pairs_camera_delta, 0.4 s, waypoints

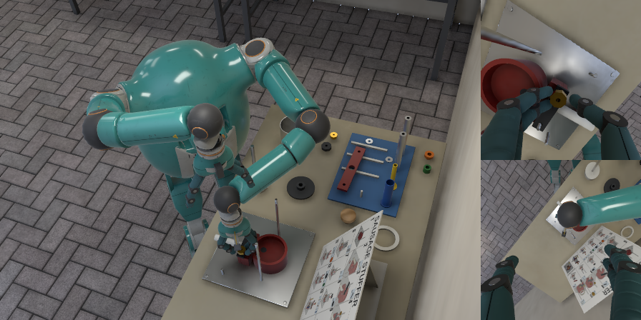R -48 71 1264, 9 63 77, 92 -35 18, 126, tips 0 -75 146, 12 74 147, -12 74 147. L -1 260 1584, 14 67 73, -99 16 4, 25, tips 0 22 145, 12 -20 146, -12 -21 147. Base. Camera 1463, -10 -63 -77

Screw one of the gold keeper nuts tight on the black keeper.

R: position x=+0 y=+0 z=+0 rotation rx=+0.1 ry=+0.1 rz=-0.1 | L: position x=+1 y=+2 z=-2 rotation rx=-7.8 ry=-36.9 rz=-40.4 grip=-1 thumb thumb_x=+0 thumb_y=+0 thumb_z=+0 index index_x=+0 index_y=+1 index_z=+0 middle middle_x=+0 middle_y=+1 middle_z=+0 | base forward=-1 left=+0 turn_left=+0.0
